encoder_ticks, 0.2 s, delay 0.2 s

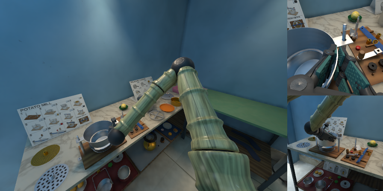R joints 125 32 41 136 32 75 148, 690 -128 149, 84 -10 -53, -29 -91 -29, 6. Torso joints 574. Camera 129 -48 673, 77 -46 -45, -51 -86 0
3465,2410,2518,3592,2410,2902,3730,6,574

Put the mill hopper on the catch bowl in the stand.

3457,2410,2517,3592,2400,2905,3737,0,574
